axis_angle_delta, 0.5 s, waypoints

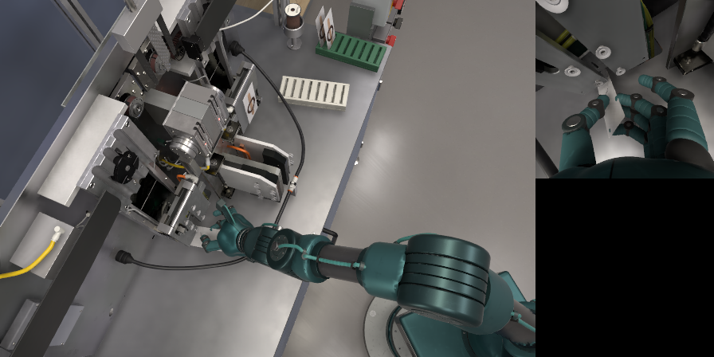R 520 555 46, 53 48 -69, 38 -87 -31, 10, tips 0 -34 147, 35 27 147, 12 -6 135, -12 -5 136, -35 -16 120. Camera 227 425 1035, 35 -4 -94, -37 -92 -10

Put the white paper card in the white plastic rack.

position: -0.9 -0.9 0.6; rotation: -0.70 0.71 0.03 1.9; gripper: 0.0; thumb: 0.0 0.6 -0.1; index: 0.0 0.0 0.0; middle: 0.0 -0.4 -0.3; ring: 0.0 0.0 0.0; little: 0.0 -0.3 -0.1
